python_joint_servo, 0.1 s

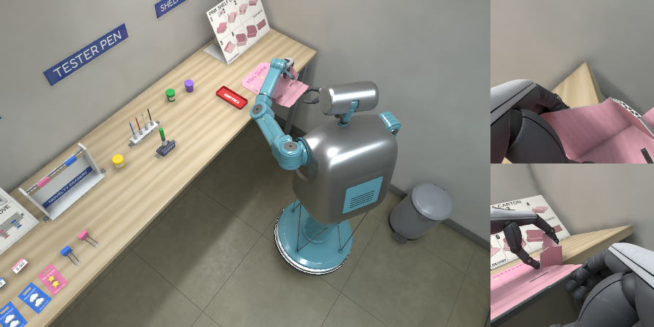R joints 17 13 -15 132 7 -47 72, 568 -102 807, 52 76 -40, 85 -47 21, 44, tips 15 17 124, 21 76 125, 4 76 125. L joints 93 3 -55 57 61 -54 -5, 734 -65 846, 18 -21 -96, -64 72 -28, 45, tips 15 -18 124, 21 -77 125, 4 -78 125. Torso joints 110. Base. Camera -481 756 2143, 48 -24 -84, -37 -93 5
right.servo_j([0.301, 0.229, -0.263, 2.311, 0.126, -0.821, 1.256])
right.gripper.move(0.044)
right.move_thumb(0.015, 0.017, 0.124)
right.move_index(0.021, 0.076, 0.125)
right.move_middle(0.004, 0.076, 0.125)
left.servo_j([1.628, 0.048, -0.968, 0.998, 1.065, -0.950, -0.090])
left.gripper.move(0.045)
left.move_thumb(0.015, -0.018, 0.124)
left.move_index(0.021, -0.077, 0.125)
left.move_middle(0.004, -0.078, 0.125)
torso.move(0.110)
base.move(0.000, 0.000, 0.000)

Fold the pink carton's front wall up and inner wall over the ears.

right.servo_j([0.363, 0.325, -0.284, 2.322, 0.169, -0.816, 1.197])
right.move_thumb(0.014, 0.017, 0.125)
left.servo_j([1.615, 0.046, -0.971, 0.990, 1.061, -0.934, -0.098])
left.gripper.move(0.047)
left.move_thumb(0.016, -0.016, 0.125)
